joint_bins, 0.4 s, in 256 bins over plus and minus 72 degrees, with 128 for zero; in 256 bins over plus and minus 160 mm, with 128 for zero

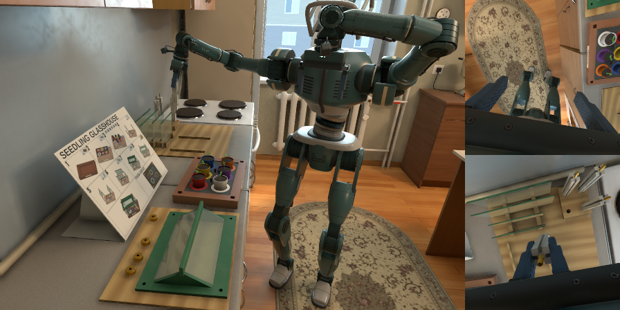R joints 97 115 -74 97 -103 102 43, 212 -678 274, 10 -26 -96, -91 -41 1, 21. L joints 126 21 -97 90 -57 97 -111, 413 53 378, 0 0 -100, 0 -100 0, 110. Torso joints 443. Base. Camera 1346 277 596, -79 -44 -42, -50 87 2

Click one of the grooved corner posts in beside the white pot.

122 114 129 151 134 131 167 0 128 128 128 128 128 128 128 255 128 128 128 128
